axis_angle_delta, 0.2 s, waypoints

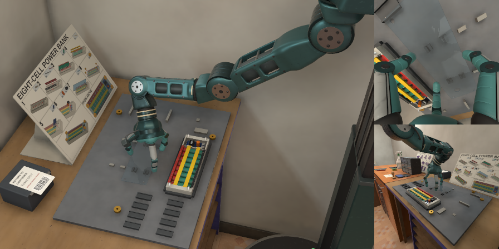R 555 -11 53, 0 0 -100, 39 -92 0, 98, tips 0 -56 153, 58 33 152, -43 25 153. Base. Camera 271 1108 1267, 11 -72 -68, -99 -14 0

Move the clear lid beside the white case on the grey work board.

position: 0.1 -1.0 -1.5; gripper: 8.4; thumb: 0.0 0.8 0.0; index: -2.6 -1.5 -0.1; middle: 1.4 -0.8 -0.2
base: 0.0 0.0 0.0
